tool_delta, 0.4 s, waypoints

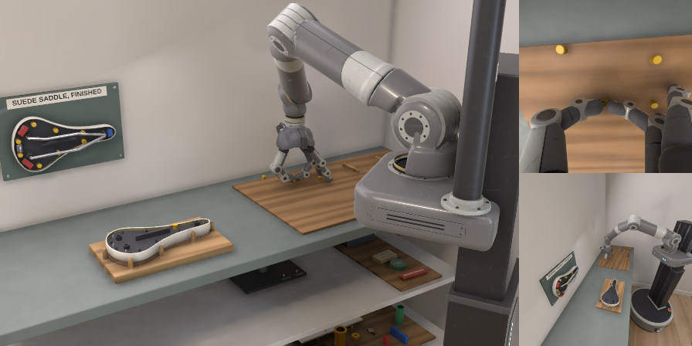R 103 778 1905, 1 100 1, 91 -1 42, 4, tips 0 -16 158, 30 108 170, 0 11 160, -30 102 173. Base. Camera 803, 0 37 93, 100 1 0

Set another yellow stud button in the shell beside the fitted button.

R500501453500500500496t500505497i500495503m500492496r500492504 B501500500
